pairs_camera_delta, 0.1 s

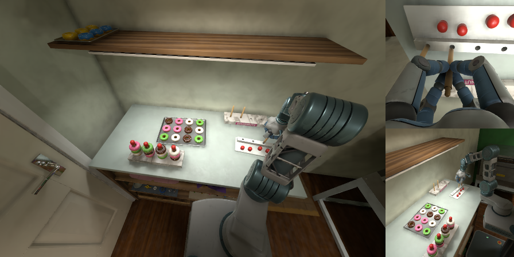R 453 35 756, 14 47 87, -53 -71 47, 7, tips 0 -14 157, 14 0 157, 0 12 157, -12 0 157. Base. Camera 707, 0 -66 -75

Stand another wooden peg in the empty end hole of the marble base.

position x=+1 y=-22 z=-14 rotation rx=-0.1 ry=+0.0 rz=+0.0 grip=-7 thumb thumb_x=+0 thumb_y=+8 thumb_z=-4 index index_x=-14 index_y=+0 index_z=-7 middle middle_x=+0 middle_y=-14 middle_z=-7 ring ring_x=+14 ring_y=+0 ring_z=-7
